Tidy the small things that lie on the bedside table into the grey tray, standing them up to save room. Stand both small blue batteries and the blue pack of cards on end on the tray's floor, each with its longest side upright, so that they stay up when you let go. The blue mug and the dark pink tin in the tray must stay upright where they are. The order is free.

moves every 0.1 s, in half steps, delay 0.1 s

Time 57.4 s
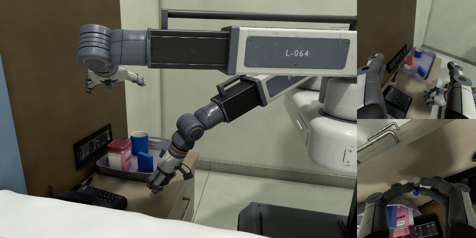C517 R484608440458590510443483420009t500486630i512514630m488511631e531542442 L456525436490544589599494513126t500575645i512426647m488426647e487498383

R482420578451550491500t500505497i500497498m500494497
R480440582450550490500
R480458584446548488500
R480470584445546487500t500504498i500498499m500495497
R482484585444542488500
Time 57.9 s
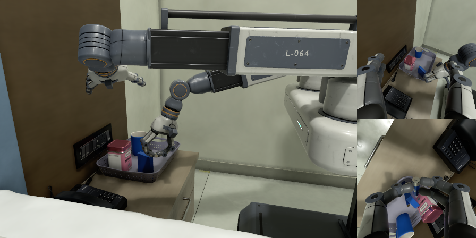C517 R480589458465593488415463462009t500486630i512513629m488511631e525525467 L456525436490544589599494513126t500575645i512426647m488426647e487498383

R481494583442540487500
R483504584439540488500
R483510584438538490500
R484520582439536492500
R483530579438534494500
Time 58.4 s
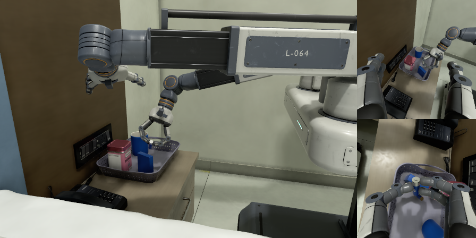C517 R475589479465581454406468514009t500486630i512513629m488511631e519531501 L456525436490544589599494513126t500575645i512426647m488426647e487498383

R485546578434532496500
R487556574436532497500
R491568560443526497500
R494572543454520497500
R497560524471512498500
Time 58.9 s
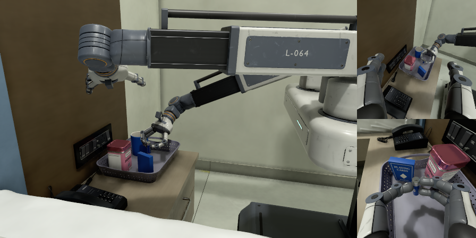C517 R471600497451550429415491552009t500486630i512513629m488511631e520558530 L456525436490545589599494513126t500575645i512426647m488426647e487498383

R498538511485508498500
R500516500
hold
R503498499
hold
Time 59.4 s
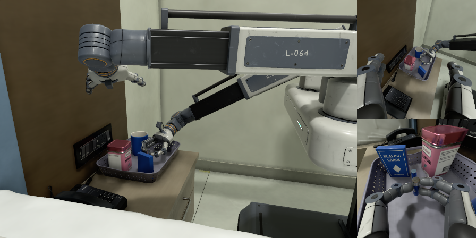C517 R470610500447540425419500558009t500486630i512513629m488511631e520571535 L456525436490545589599494513126t500575645i512426647m488426647e487498383

hold
R501504498502498504500
R501510498506496506500
R501516498507496507500
R502516501507496504500
R502512501
